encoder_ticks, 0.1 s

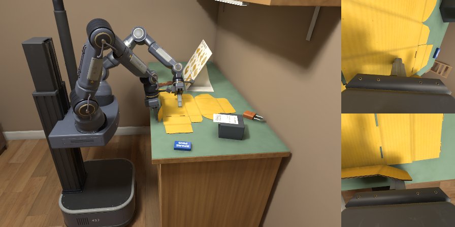R joints -21 24 -5 121 -39 40 47, 401 -148 21, 17 -7 -98, 0 -100 7, 0. L joints 1 50 14 84 14 44 -2, 543 -5 16, 1 -65 -76, -1 -76 65, 0. Torso joints 425. Base. Camera 356 -1161 626, 10 86 -50, 99 -10 2
1804,2319,1993,3423,1601,2501,2577,0,2057,2620,2208,3000,2204,2553,2023,0,425,0,0,2048

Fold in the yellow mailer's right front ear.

1911,2318,2027,3382,1678,2458,2435,0,2053,2627,2203,3001,2199,2552,2026,0,425,0,0,2048
